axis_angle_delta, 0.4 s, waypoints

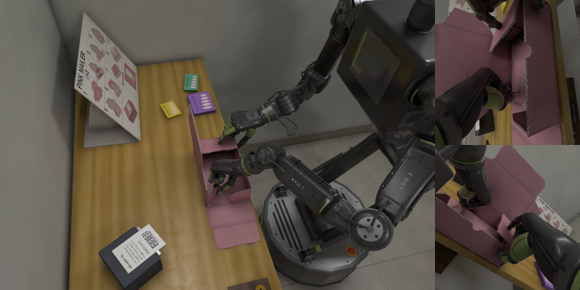R 452 -63 829, 50 3 -87, 86 7 50, 40, tips 17 9 124, 15 86 125, 6 43 74, -10 40 66, -22 40 59. L 529 85 798, 41 30 -86, -60 80 0, 0, tips 14 -39 123, 17 -51 125, 7 -45 63, -10 -43 56, -22 -42 51. Base. Camera 688 620 1680, -17 -62 -77, -97 23 4

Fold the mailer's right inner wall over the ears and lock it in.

right position: 0.2 -0.5 -1.3; rotation: -0.37 0.81 0.45 12.9; gripper: 4.0; thumb: -0.2 -0.1 0.0; index: 0.0 -0.3 0.0; middle: 0.0 0.0 0.0; ring: 0.0 0.0 0.0; little: 0.0 0.0 0.0
left position: -0.1 0.0 -0.4; rotation: 0.18 0.96 -0.22 0.8; thumb: 0.6 -2.9 -1.5; index: 0.7 3.1 -2.0; middle: 0.0 0.0 0.0; ring: 0.0 0.0 0.0; little: 0.1 0.0 0.1
base: 0.0 -0.1 0.0
